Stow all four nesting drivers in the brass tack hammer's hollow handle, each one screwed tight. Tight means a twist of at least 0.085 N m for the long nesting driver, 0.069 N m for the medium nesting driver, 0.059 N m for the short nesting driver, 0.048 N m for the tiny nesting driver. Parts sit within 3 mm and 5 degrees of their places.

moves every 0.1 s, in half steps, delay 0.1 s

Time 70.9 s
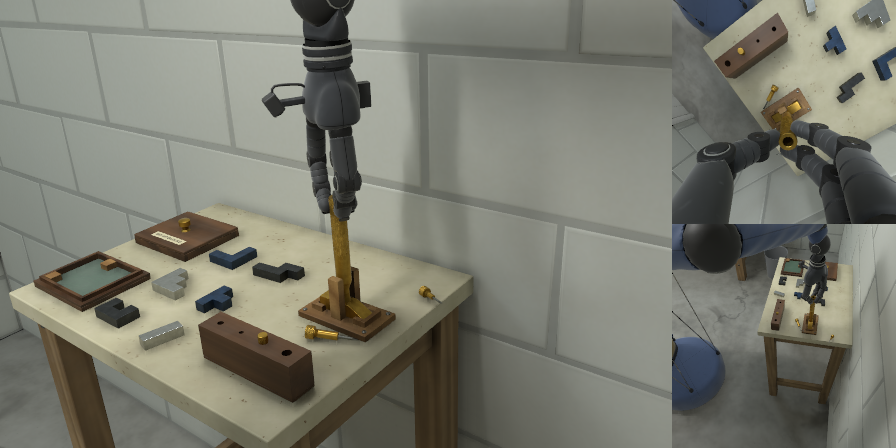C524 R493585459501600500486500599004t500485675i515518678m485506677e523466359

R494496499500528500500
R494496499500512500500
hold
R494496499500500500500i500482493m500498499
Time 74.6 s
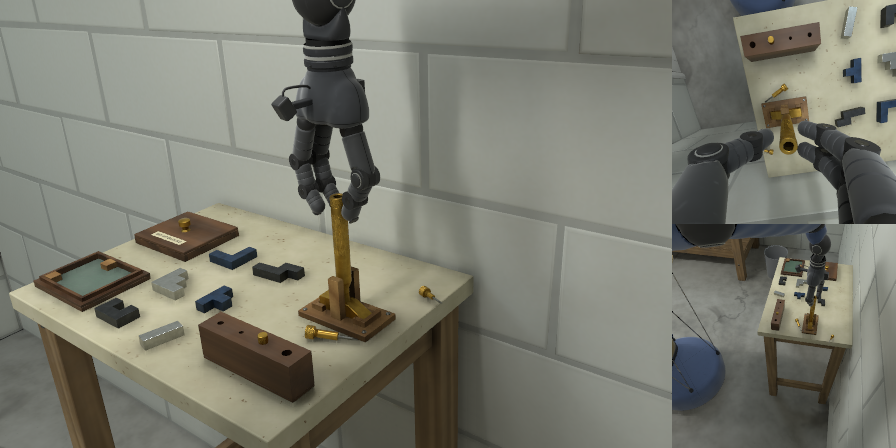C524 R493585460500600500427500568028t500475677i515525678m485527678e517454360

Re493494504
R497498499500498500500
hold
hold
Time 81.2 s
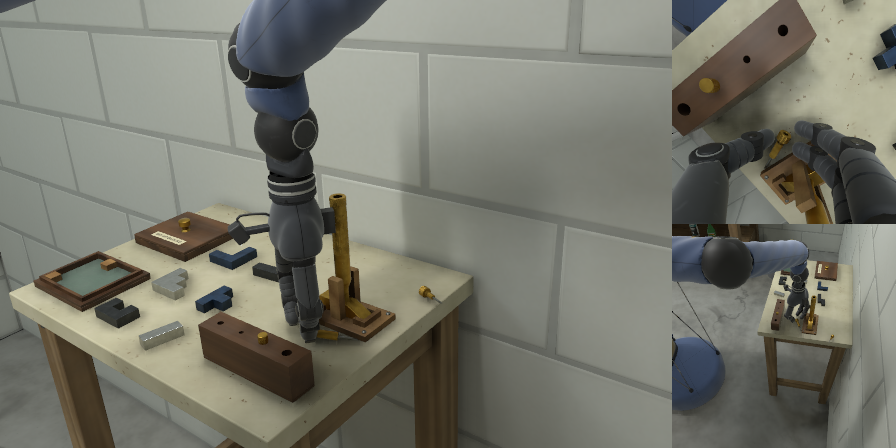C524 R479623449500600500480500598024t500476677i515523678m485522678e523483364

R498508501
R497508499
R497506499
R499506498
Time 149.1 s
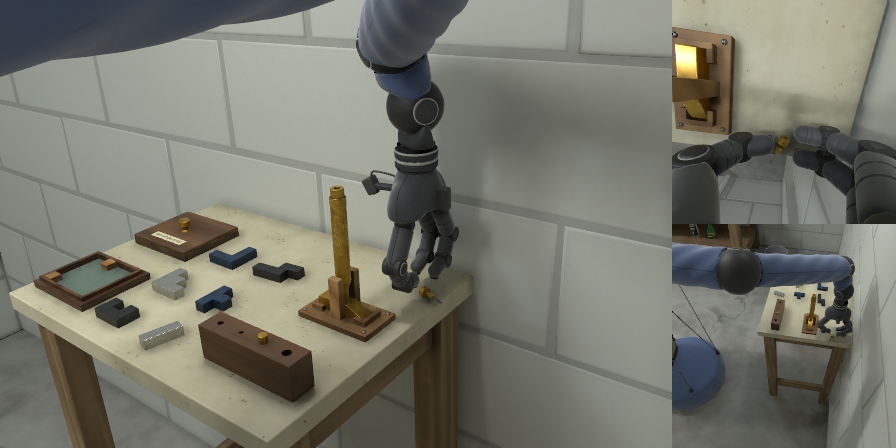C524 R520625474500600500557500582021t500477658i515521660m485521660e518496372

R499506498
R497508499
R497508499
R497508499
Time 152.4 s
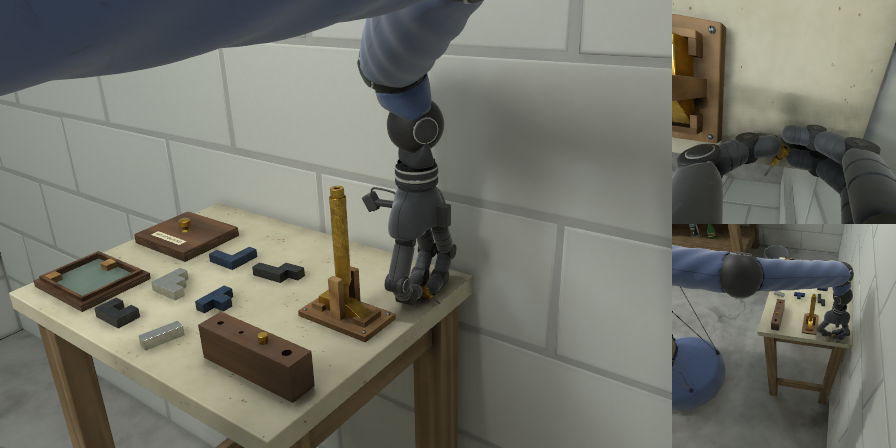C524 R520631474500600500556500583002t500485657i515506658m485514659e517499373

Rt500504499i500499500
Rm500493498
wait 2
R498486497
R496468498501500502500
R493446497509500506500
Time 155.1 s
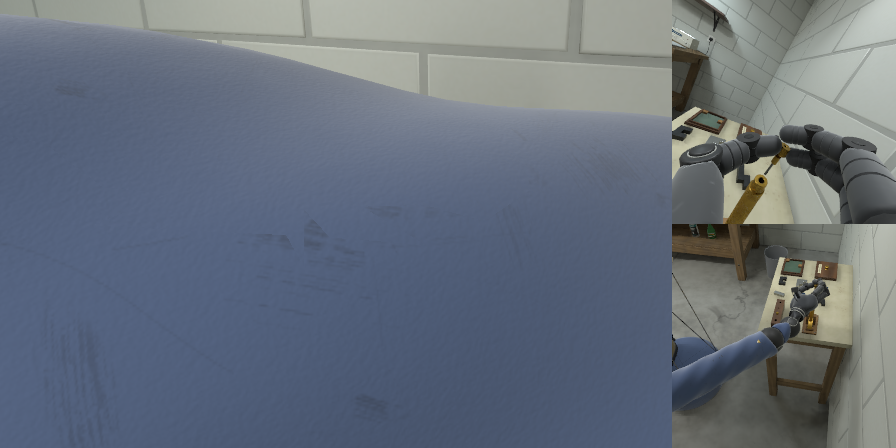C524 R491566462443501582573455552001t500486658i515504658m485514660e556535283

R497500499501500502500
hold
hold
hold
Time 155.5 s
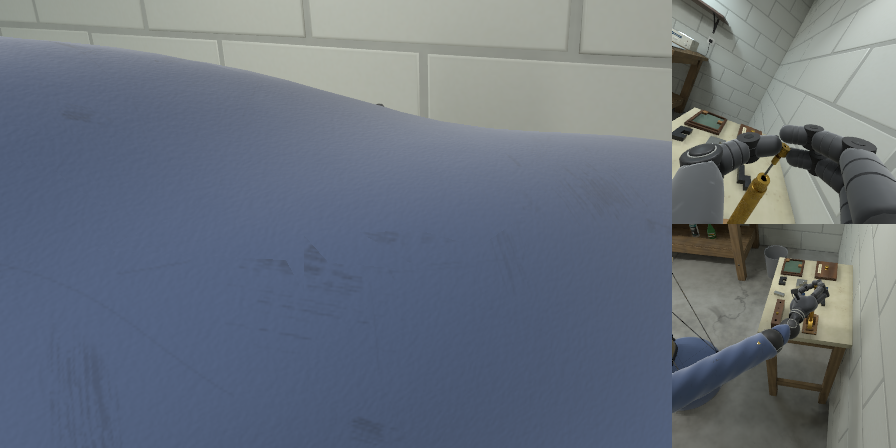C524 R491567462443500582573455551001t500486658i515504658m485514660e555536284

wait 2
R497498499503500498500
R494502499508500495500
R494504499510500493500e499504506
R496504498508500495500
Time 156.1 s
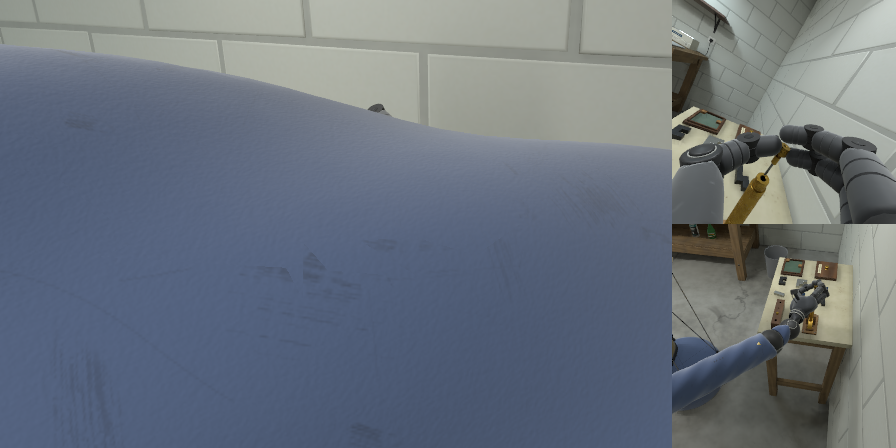C524 R491567462443499582572452550001t500486658i515504658m485514660e555537284

R497504499505500497500
R497508499
R497508499
R496508501
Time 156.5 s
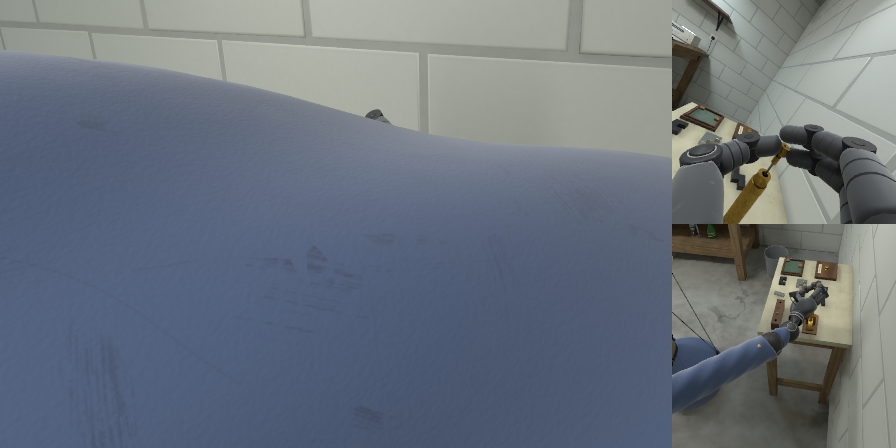C524 R491569461443497582571449548001t500486658i515504658m485514660e555538284

R496508501
R496508498
R496508498
R497508499
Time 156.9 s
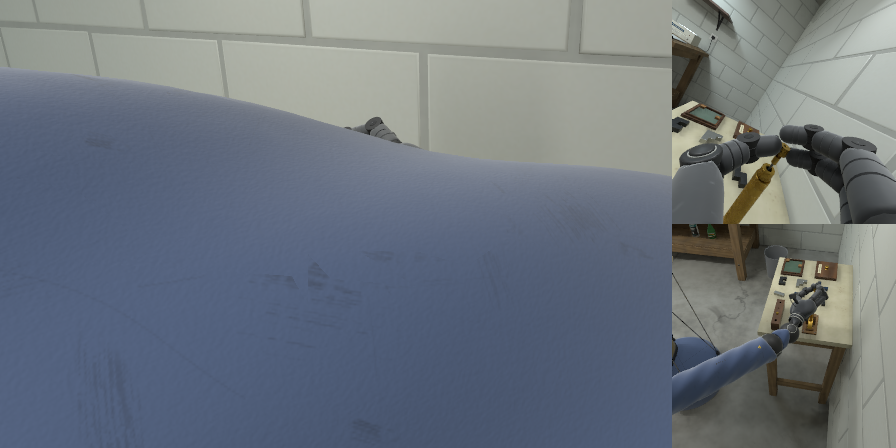C524 R491571461443497582571449548001t500486658i515504658m485514660e555539285

R497508499t500504498i500499500m500491495
R497508499
R497508499
R496506501
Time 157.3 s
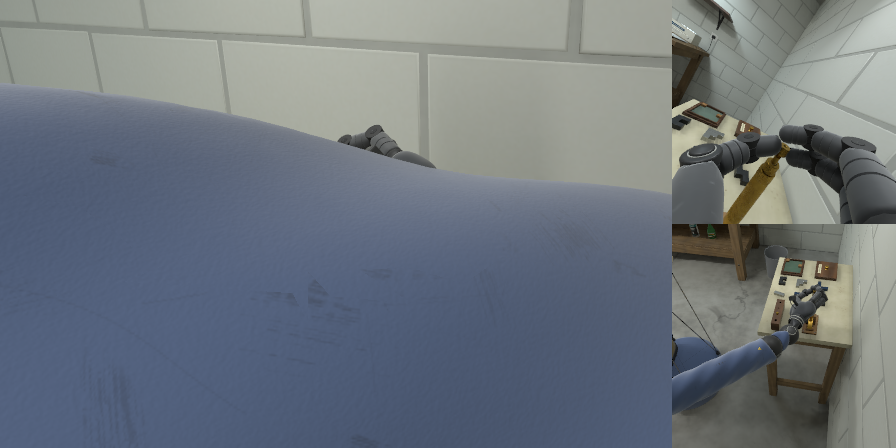C524 R491574461443497582571449548000t500486658i515504658m485513660e554540285

R497506499
R497508499
R497508499
R497508499
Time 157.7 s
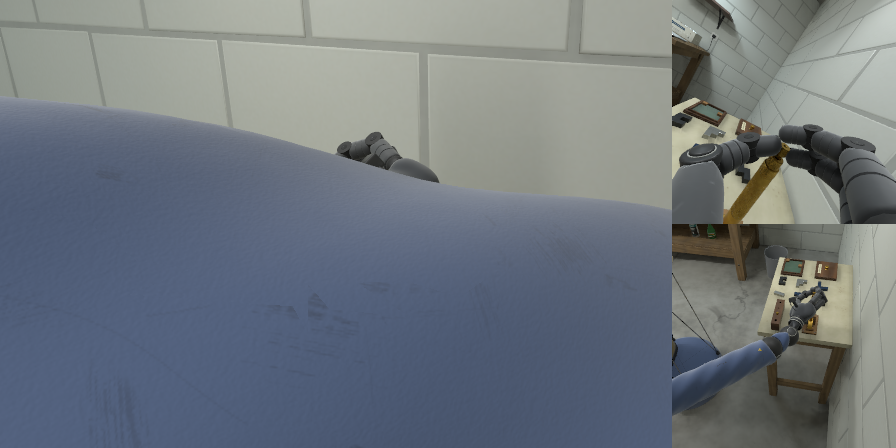C524 R491576461443497582571449548000t500486658i515503658m485513660e554542285

R497508499
R497496499
hold
hold
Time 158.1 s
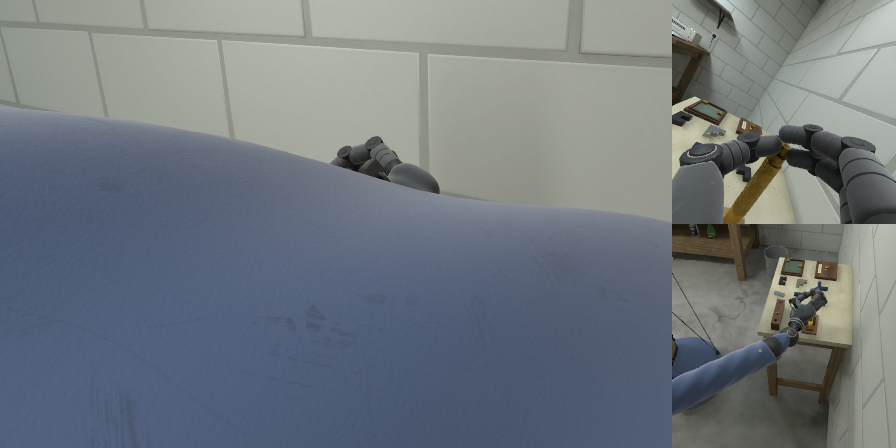C524 R491577461443497582571449548000t500486658i515503658m485513660e554542285

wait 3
Rt500504498m500493496
Rt500502499m500497498
Rt500499500m500501500
Rt500498500i500502500m500502500
Rt500497500i500504500m500503500
Rt500496500i500505500m500504500
Rt500490501i500516502m500510500
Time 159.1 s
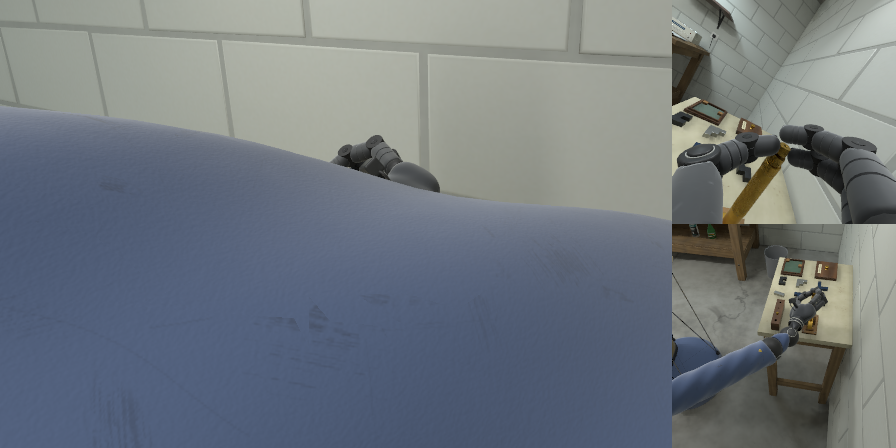C524 R491577461443497582571449548006t500483658i515506657m485516660e554542285

Ri500517502m500510500
Rt500494500m500505500
Ri500507501
hold
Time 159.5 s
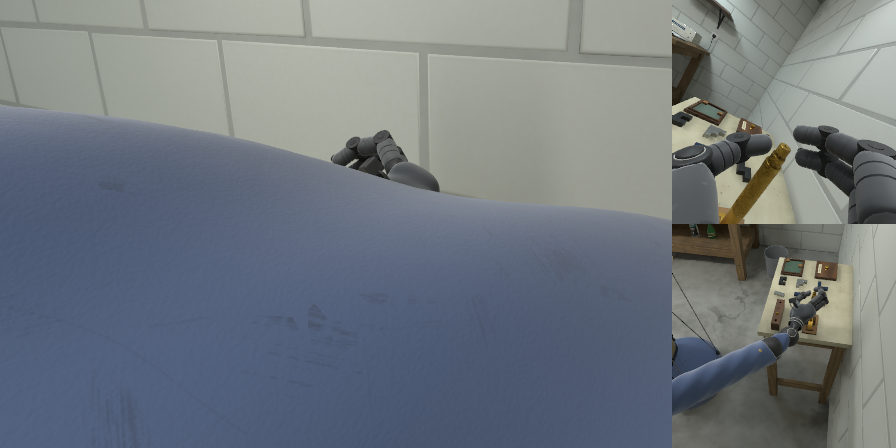C524 R491577461443497582571449548027t500474659i515522659m485525660e554542285

hold
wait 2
R497496499501500497500
R499480498500498478500e505486492
R500462500500498452500e509470485
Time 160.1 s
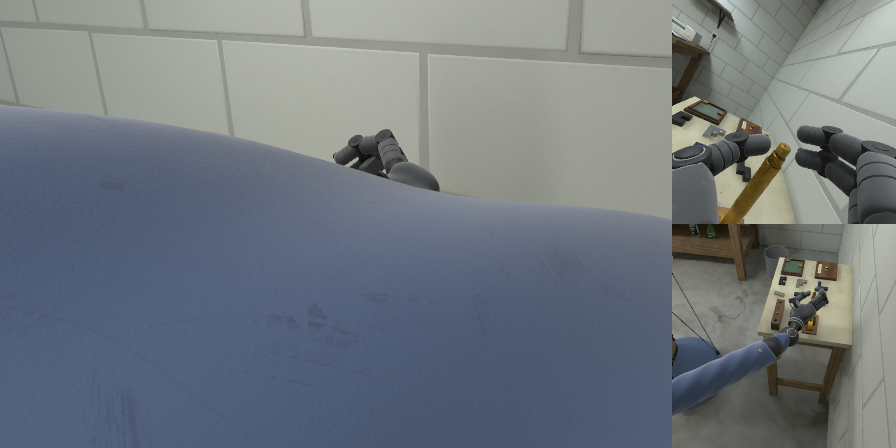C524 R491577461442499582570447548028t500473659i515524660m485524660e554541284

R500456500500494431500e510460493
R498466501503488420500e508462509
R498474501504482419500e504474521
R499476503504478421500e502472537
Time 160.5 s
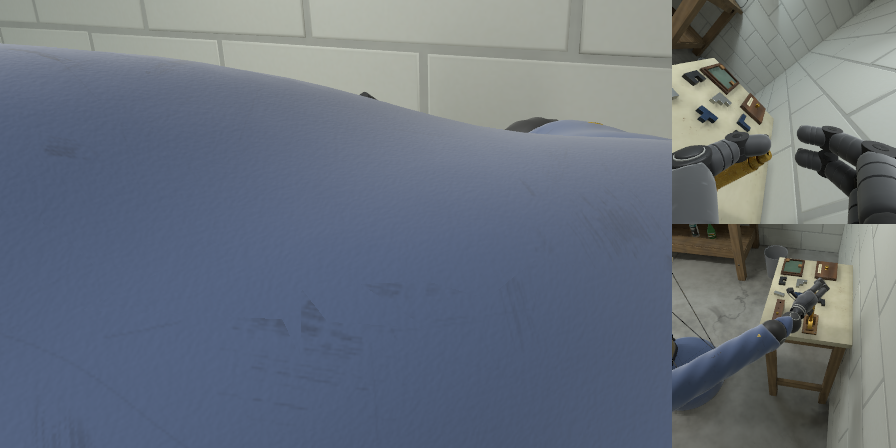C524 R491570462444526579530418548028t500473659i515524660m485524660e556534285

R497476502503472424500e506442549
R494476502501468428500e506416561
R495478503499464429500
R493478504499458429500
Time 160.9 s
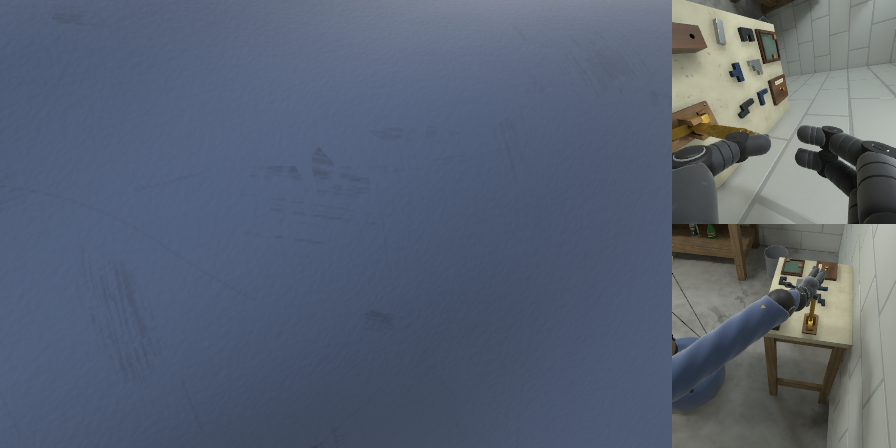C524 R492566462451553569470415544028t500473659i515524660m485524660e557519297

R493480504499454429500
R491480504497448430500
R491480504496440431500e472388592
R491480504494436435500e465388592
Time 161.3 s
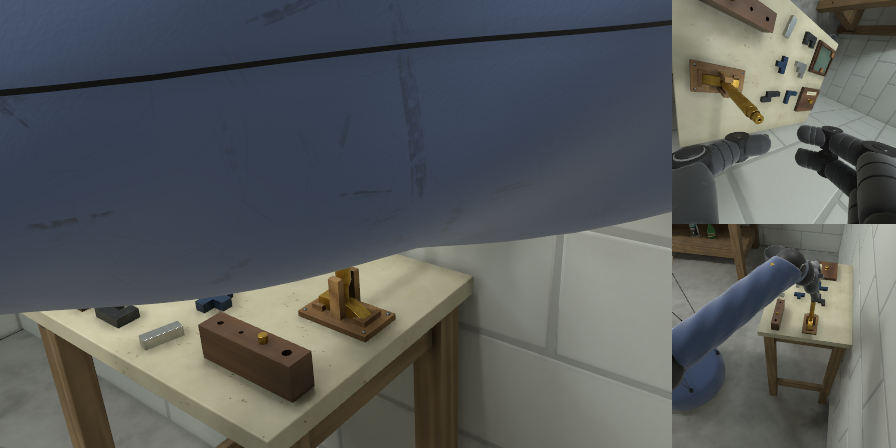C524 R491564462462576553419445520028t500473659i515524660m485524660e553497314

R488482503491432439500e456392593
R489484502490428444500e447398594
R491488504490424447500e440404591
R492496503488420453500e435414590
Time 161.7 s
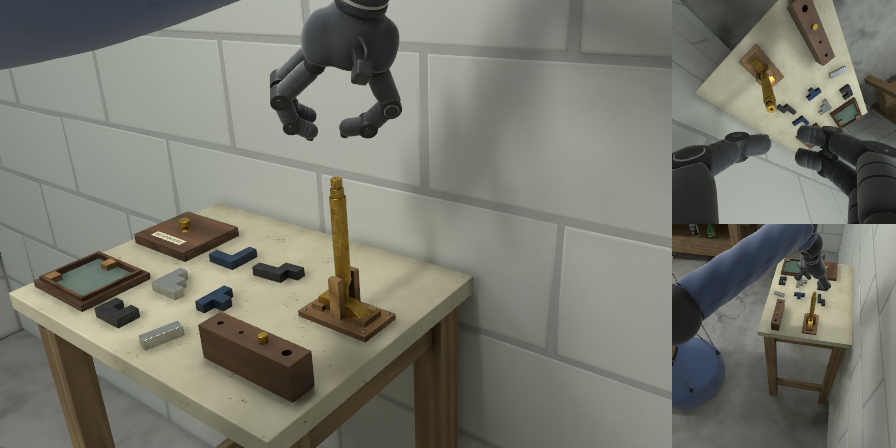C524 R490561462476591533405486471028t500473659i515524660m485524660e543475332

R492504503485418459500e432426587
R494508502484420465500e433436580
R493510500486422471500e438458574
R494510499486418475500e444474568
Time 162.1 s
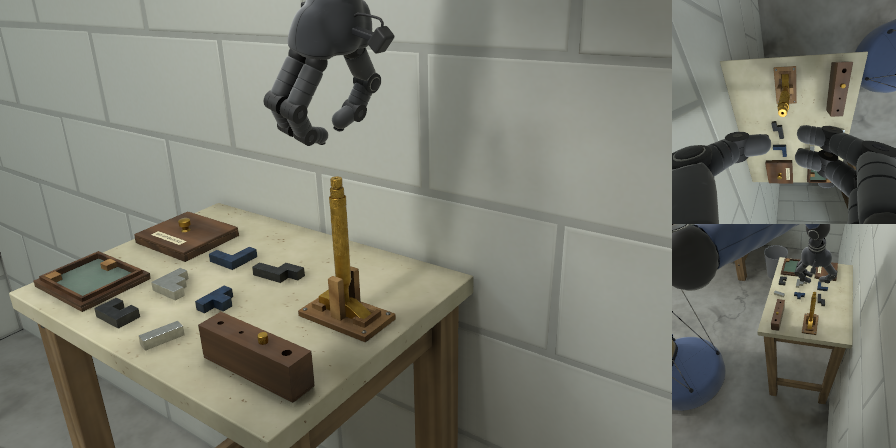C524 R490562461490599513439504421028t500473659i515524660m485524660e529461348

R496512498486412478500e442472564
R495512496489408483500e450466547
R495512496493406490500e464472528
R499512496497404495500e477478515
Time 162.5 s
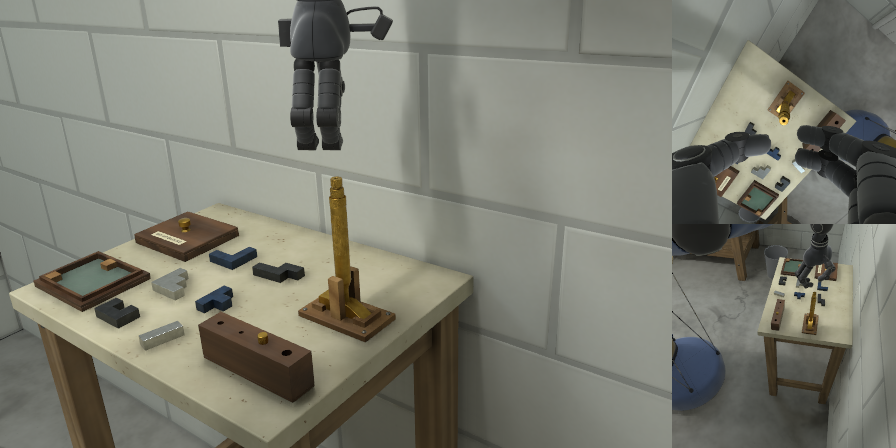C524 R490566460499600501504501400028t500473659i515524660m485524660e519454357

R501512494501404497500e485482507
R501512494502404499500e488482503
R502514496500402500500
R503514498500402500500
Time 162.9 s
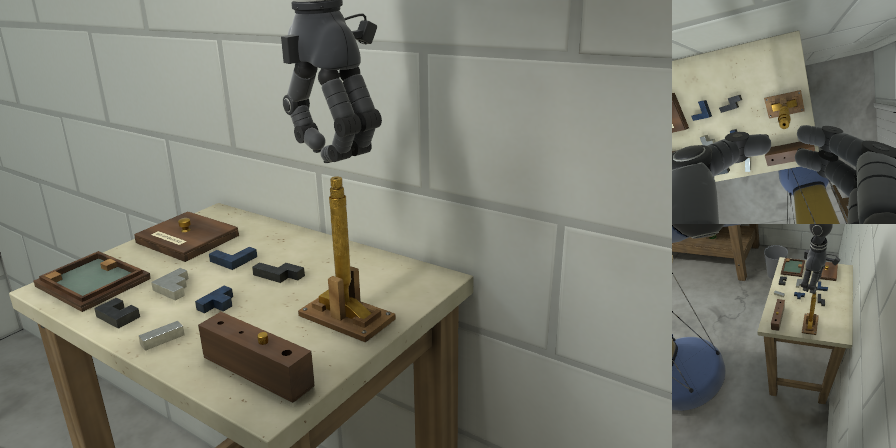C524 R491569459500600500572500430028t500473659i515524660m485524660e516448357

R504514499502404499500
R503518498502404499500
R503522498500404500500
R503522501500422500500
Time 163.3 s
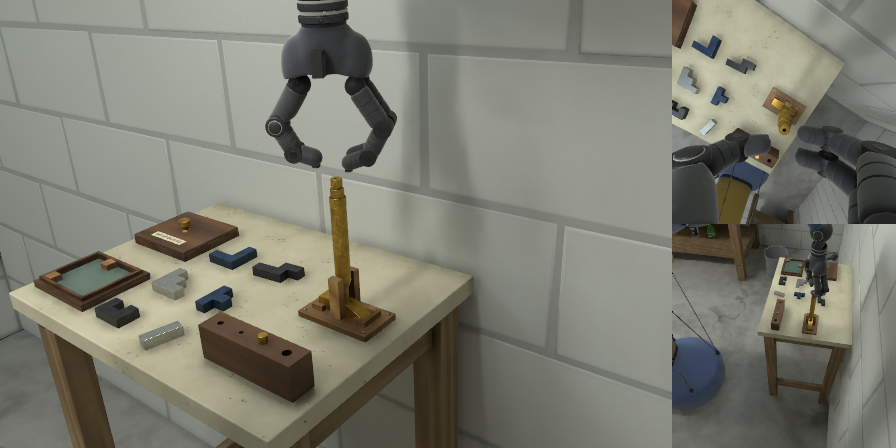C524 R492574459500600500600500498028t500473659i515524660m485524660e513444358

R500518500502462499500
R497512499
R499504498500500500500
hold
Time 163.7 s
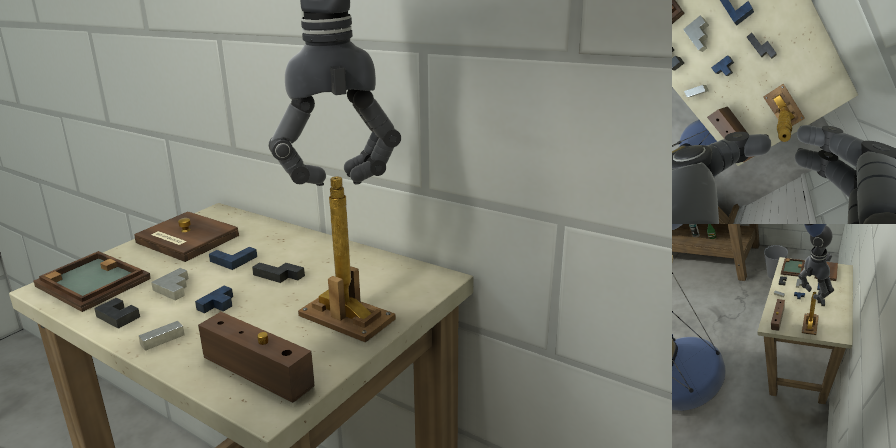C524 R493578459500600500597500524028t500473659i515524660m485524660e512445359

hold
R496502501t500506500i500497500m500497500
R497508499t500507500i500495500m500495500
Rt500506500m500495500
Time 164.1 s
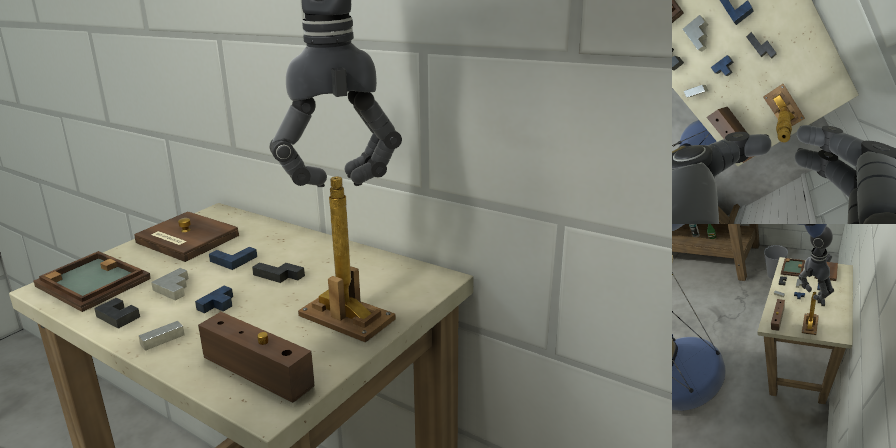C524 R493579459500600500597500524024t500476659i515523660m485523660e512446359

Rt500504500i500495500m500495500
Ri500495500m500495500
Rt500502500i500495500m500495500
Rt500503500i500495500m500495500
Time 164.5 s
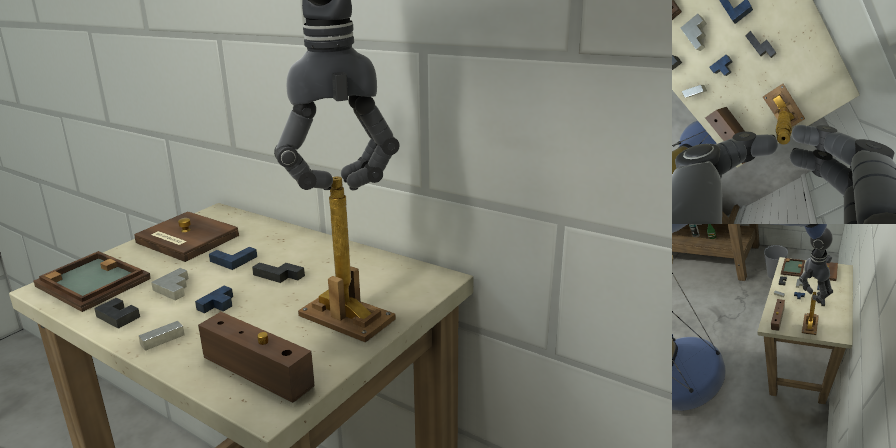C524 R493579459500600500597500524013t500481659i515517660m485517660e512446359

Rt500504500i500495500m500495500
R497498499500504500500t500499499i500501500m500495500
R494498499500510500500i500501500m500495500
R494498499500524500500t500501499i500499499m500498500e502510503
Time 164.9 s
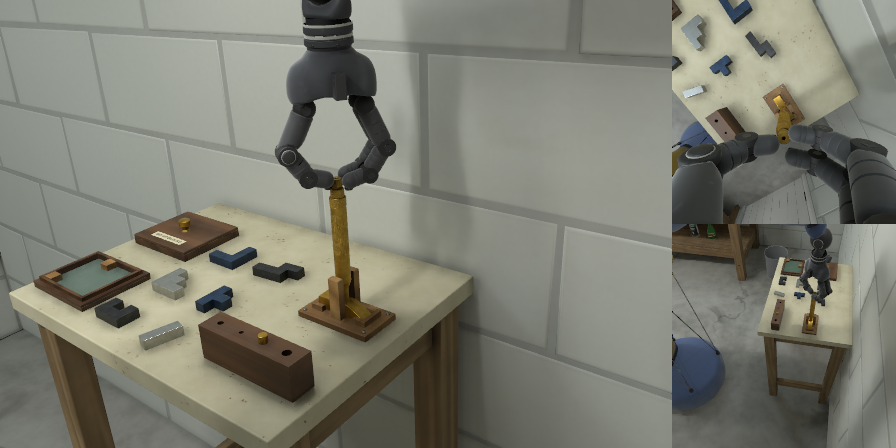C524 R493579459500600500597500523008t500483659i515514661m485512660e513446359

R494498499500540500500t500506498i500494498m500498498
R493498500500564500500t500510495i500491496m500495496e523542502
R493498500500586500500t500513493i500488494m500492495
R493498500500596500500
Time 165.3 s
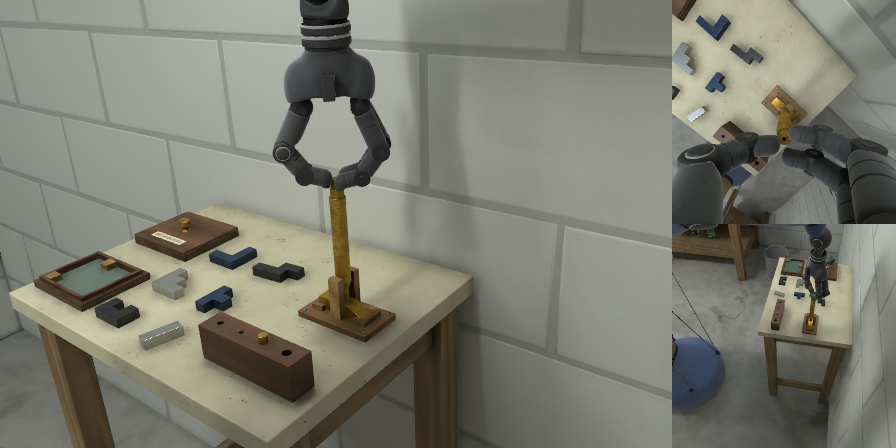C524 R492579460500600501598500482004t500484658i515515661m485506658e517452358

R491500501500596500500t500513493i500486493m500495498
R492500503500596500500i500485493
R495500503498598501500
R496500505498596501500i500484492m500499500e507536510
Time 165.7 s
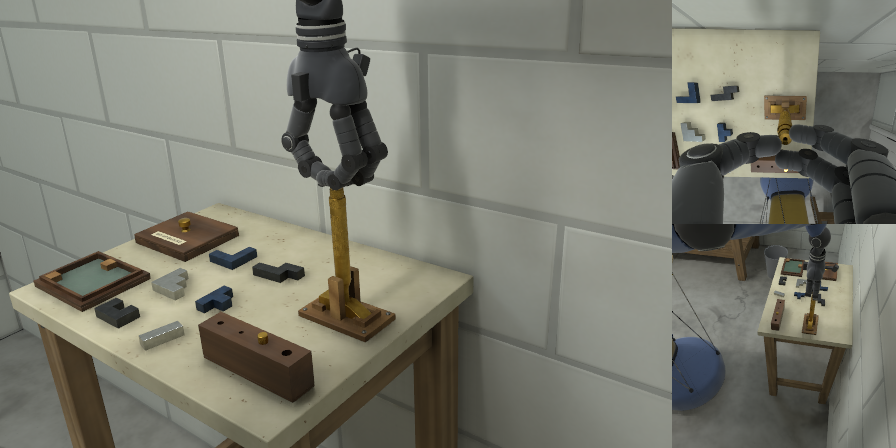C524 R491579460500600501560501420000t500486659i515515661m485501655e521460359

R496500505500596500500
R496500505500598500500
R496500505500596500500
R497500507500596500500e502532513
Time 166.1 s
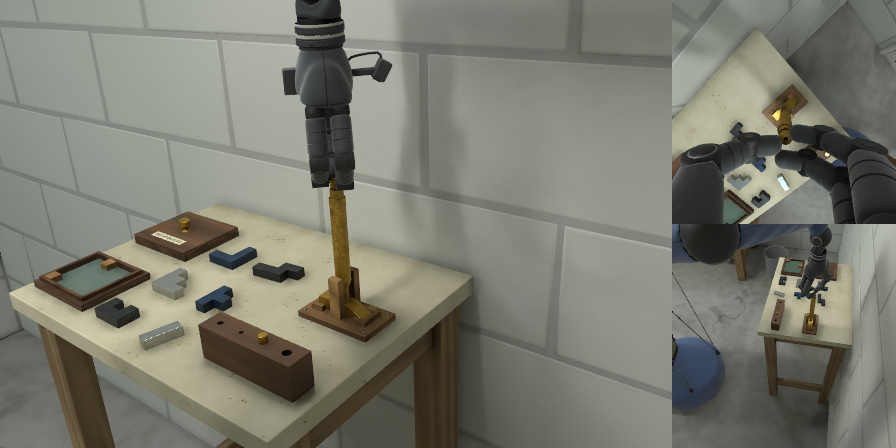C524 R491579461500600500489500401000t500486659i515515661m485501655e522467360

R499500506500596500500
R499500506500596500500
R501502504500598500500
R502502503500598500500e503530508
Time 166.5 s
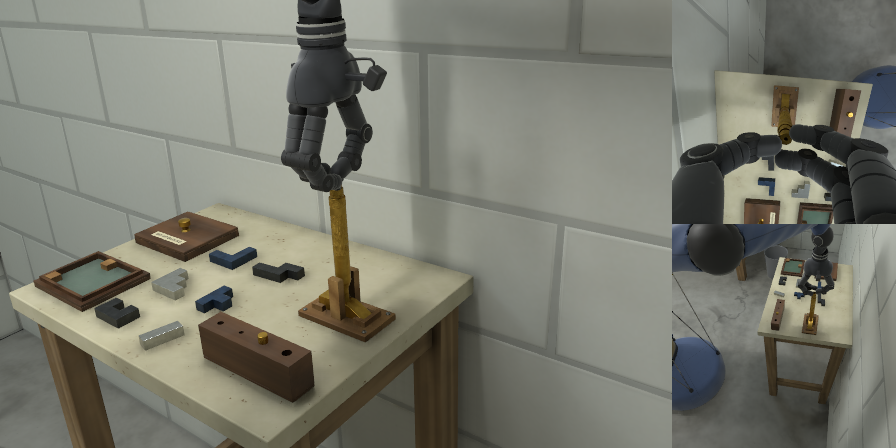C524 R491579463500600500424500435000t500486659i515516661m485501655e524473361

R501502502500596500500
R503502501500596500500
R503502501500594500500
R502502499500590500500e501510502
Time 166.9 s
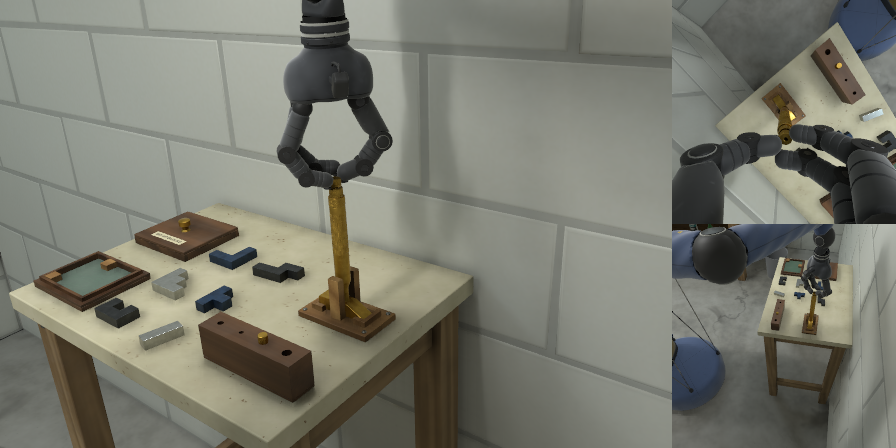C524 R493579463500600499400500495000t500486659i515516661m485501655e525477361

R502502499500586500500
R502502499500584500500e500500500
R501502497500584500500e499490498
R499502496502584499500
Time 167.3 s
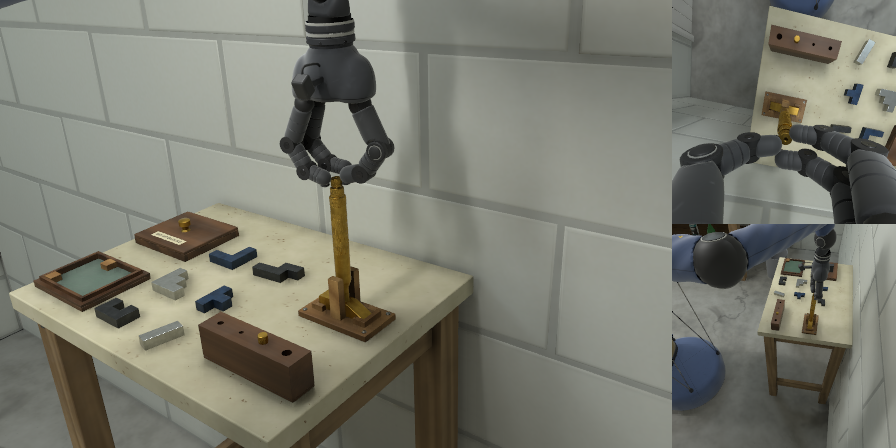C524 R494579463499600499419500559000t500486659i515516661m485501655e525478360

R499502496500584500500e506520498
R499502496500586500500e498496501
R498500497500588500500e499490498
R497500495500590500500
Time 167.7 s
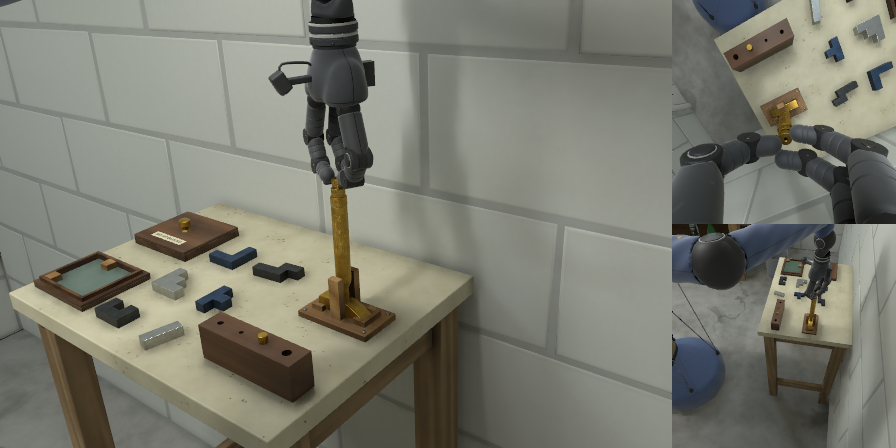C524 R494579461499600500481500598000t500486659i515515661m485501655e526477359

R497500495500590500500e504514499
R497500495500586500500e498494501
R497500495500576500500
R498500497499546498500
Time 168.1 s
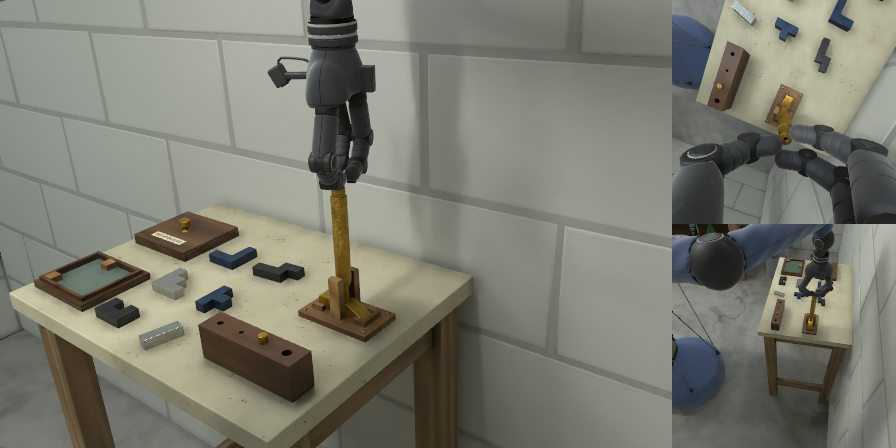C524 R494579461499600500546500589000t500486659i515516662m485501655e527477358

hold
R499500498500502500500
Rt500511493i500483490
hold
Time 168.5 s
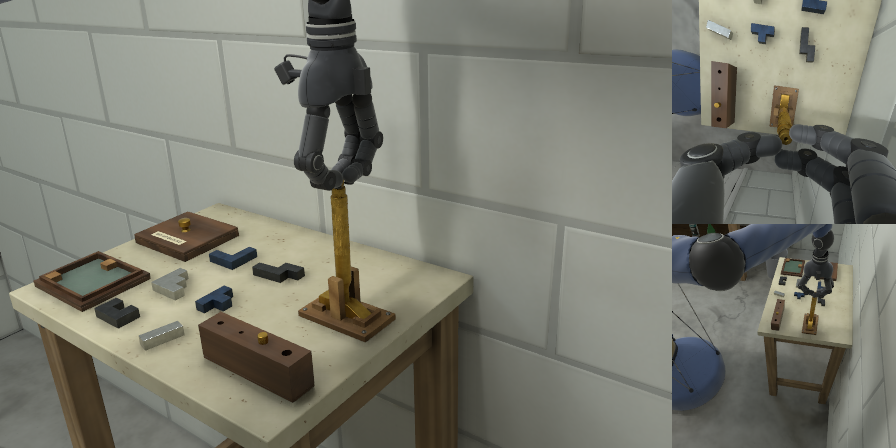C524 R494579460499600500558500581000t500486659i515516662m485501655e528478358

R497498499500500500500
hold
hold
hold
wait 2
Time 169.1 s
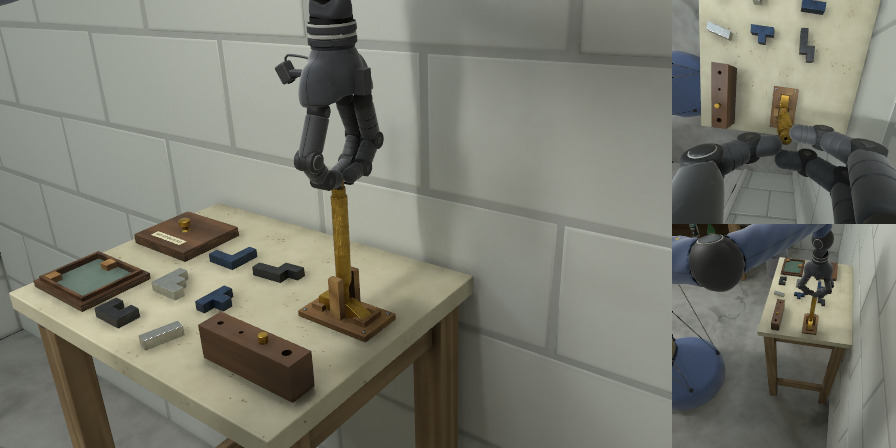C524 R494579460499600500558500581000t500486659i515516661m485501655e528478358

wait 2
Rt500511494i500484491
R497498499500496500500t500505497i500492496e496498505
R499500498499484498500t500499500i500499500m500501500e493488504
R500502500499452498500t500498500i500502500m500502500
R499500503500422500500t500497500i500503500m500503500e490482507
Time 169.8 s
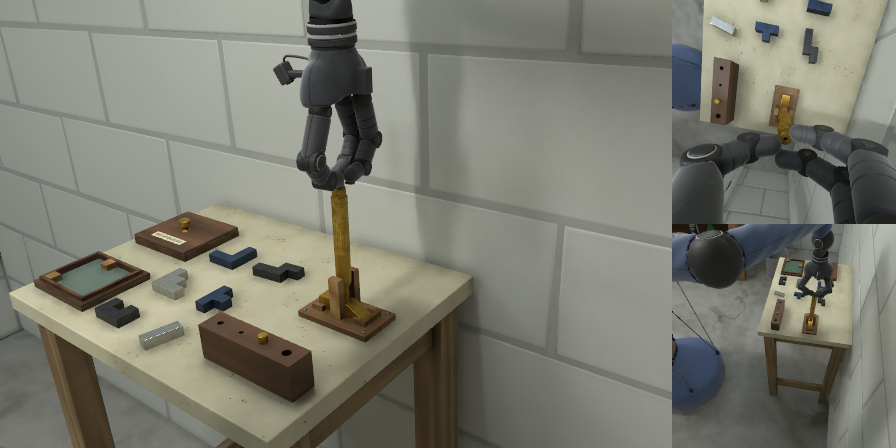C524 R494579460500600500543500590001t500485659i515516662m485501655e526475358

R499498506500410500500t500496500i500505500m500504500
R497496507502406499500t500492501i500507499m500514502
R494498506502406499500t500494500i500504499m500515503e485478510
R493496504500406500500t500498500i500500499m500512504e482472512
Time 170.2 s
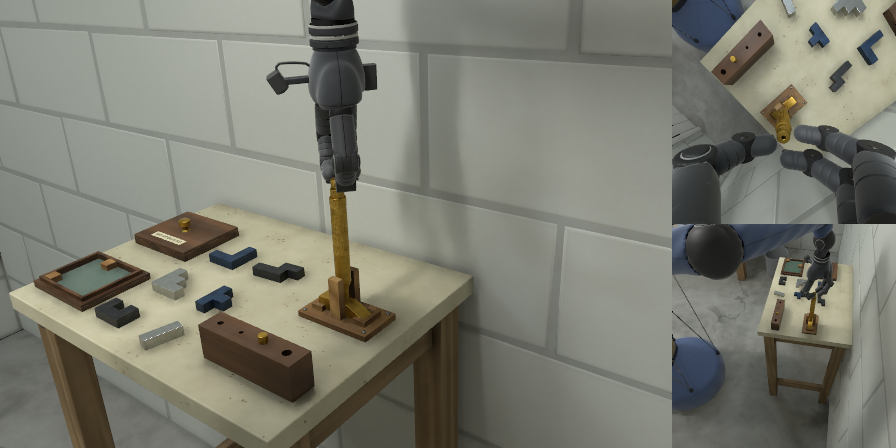C524 R494580462500600500473500596018t500478659i515522661m485513657e524470359

R493494504500406500500m500507502e482476512
R493496504500404500500m500503502e483480511
R493498504502404499500m500502501e482476509
R492498503502404499500
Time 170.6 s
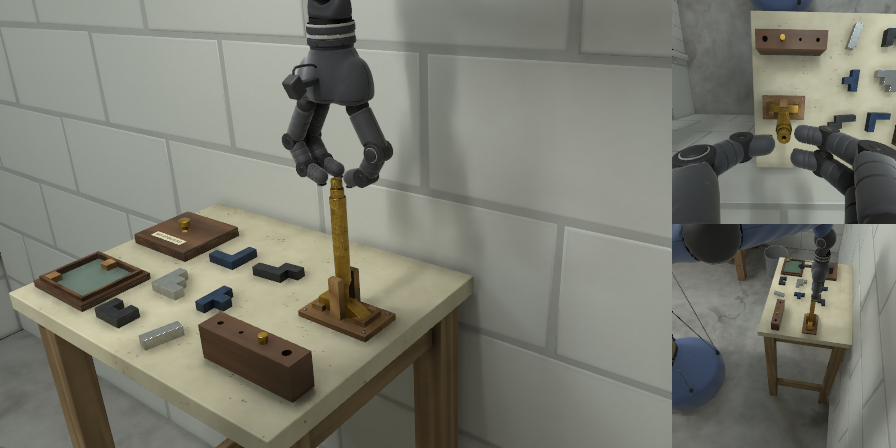C524 R493580463499600500415500552020t500478659i515521660m485519660e520463361

R493496500502402499500
R490496499500402500500e479472509
R490496499499402498500e476468511
R490496499501400497500e478470510
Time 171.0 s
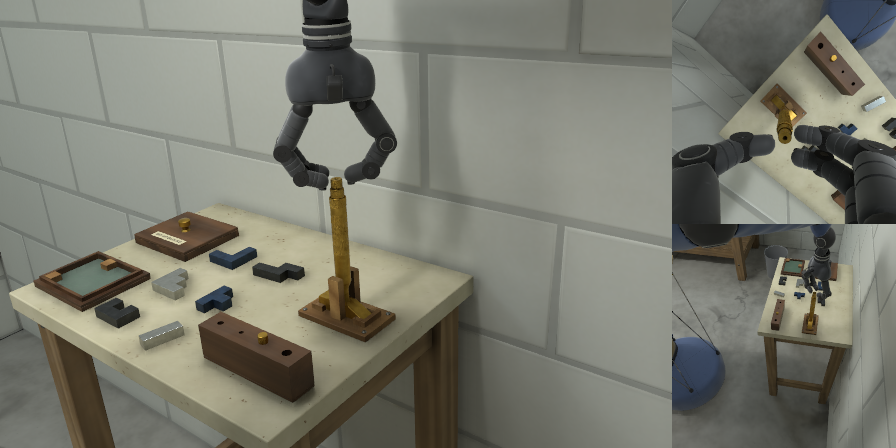C524 R492580463500600499402500479020t500478659i515521660m485520660e516455362

R492496498502400499500e479468504
R492498495500400500500
R494496494500398500500
R493496493500398500500e476468504
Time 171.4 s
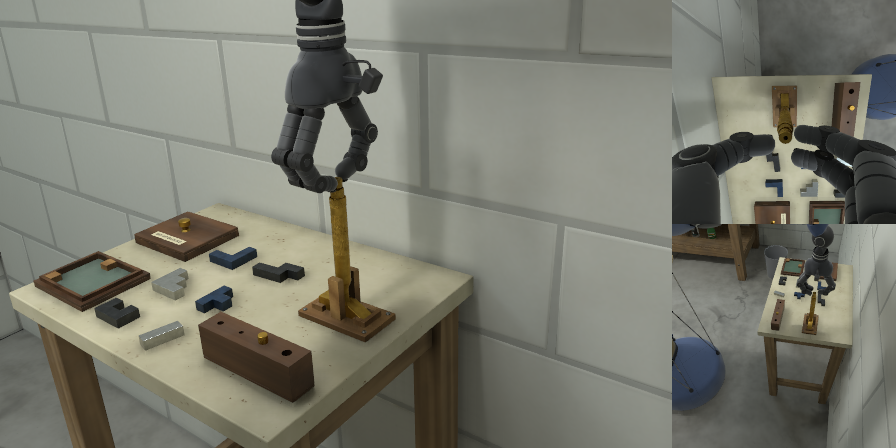C524 R491580462500600500446500416020t500478659i515521660m485520660e511447362

R493496493500396500500e472464504
R496496493500396500500e472466504
R497496492500396500500e472468504
R500496493502396499500e472468504
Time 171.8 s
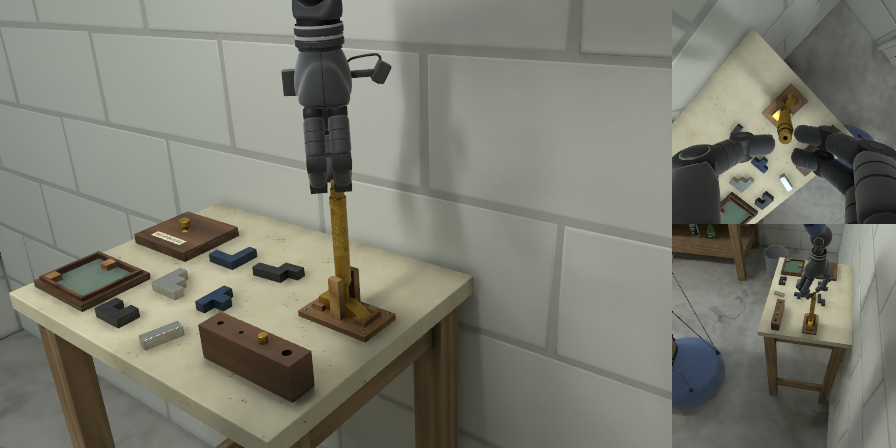C524 R491579461500600500523500403020t500478659i515521660m485520660e504438363

R500498493502396499500
R501496494500396500500
R501498494500400500500e464474511
R503496498500406500500e472482509
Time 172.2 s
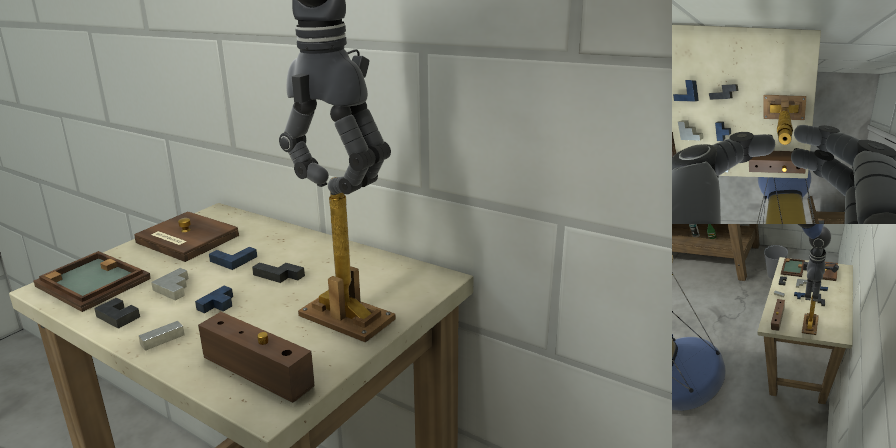C524 R492580460500600500586500449020t500478659i515521660m485520660e496430364

R503496498500408500500e492498505
R503496498500410500500e504506502
R504498499500414500500e507510503
R500498500500444500500
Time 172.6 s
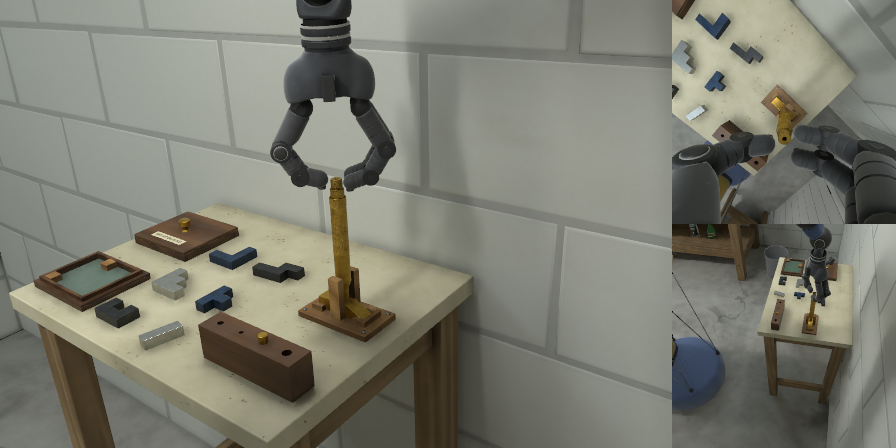C524 R493580459500600500599500516020t500478659i515521660m485520660e495429364

R497496499
R497496499500498500500
hold
R497498499t500504500i500496500m500497501
R497496499t500505500i500495500m500495501e512512500
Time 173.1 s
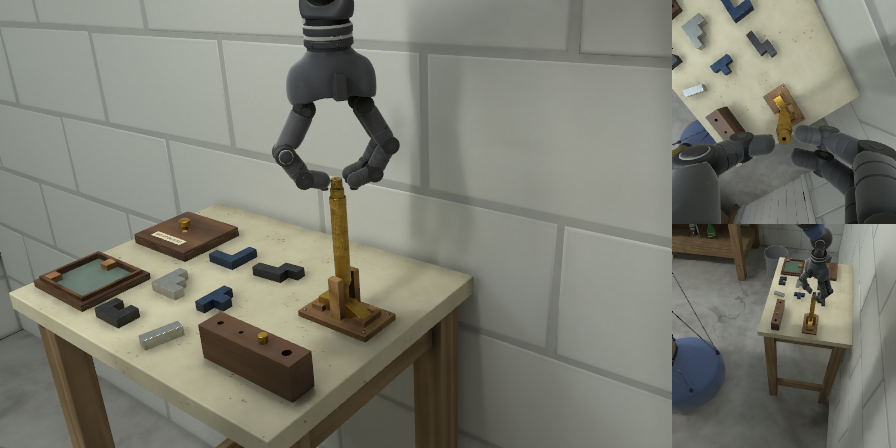C524 R493580459499600500597501525019t500478659i515521660m485520660e495429364

R496492498t500505500i500495500m500495500e518516498
Rt500504500i500494500m500494500
Rt500503500i500494500m500494500
Rt500498500i500499500m500494500
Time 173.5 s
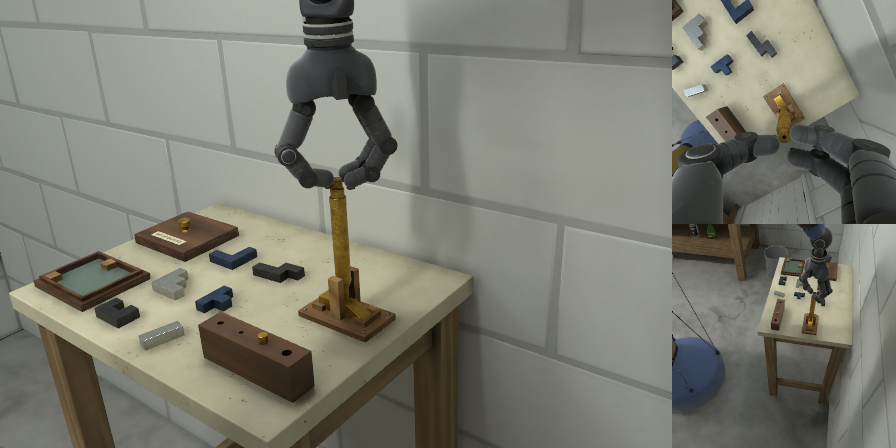C524 R493579459499600500597501525008t500484659i515515661m485513661e497430363

Ri500500499m500494499
R496498501500504500500t500504497i500495497m500497498
R497498499500510500500t500510495i500491496m500496496
R496498498502522499500t500511494i500490495m500495496
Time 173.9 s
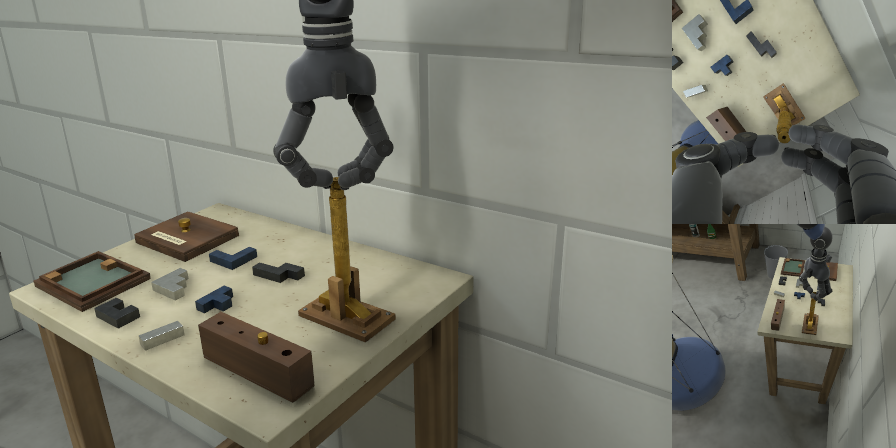C524 R493579459499600500597501523006t500483658i515514661m485508660e497430363

R494498499500538500500t500507496i500492496m500498498
R494498499500564500500
R493498500500590500500t500507495i500490495
R491498501500600500500t500509494i500488494m500499499
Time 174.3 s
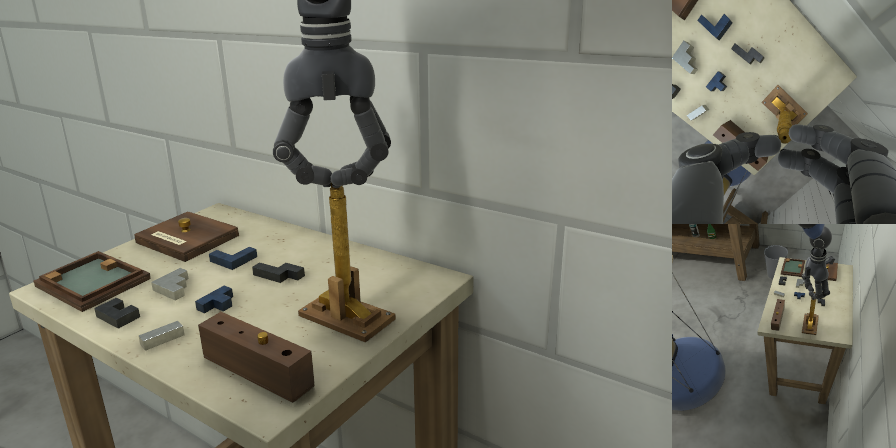C524 R492579459500600501599500483002t500485658i515515661m485505657e503435361

R492498503500600500500t500510494m500497499
R489498502498600501500t500511493i500486493e525542505
R492500503498600501500m500498499e523542506
R493500504500600500500t500513492i500484492m500497499e523544506
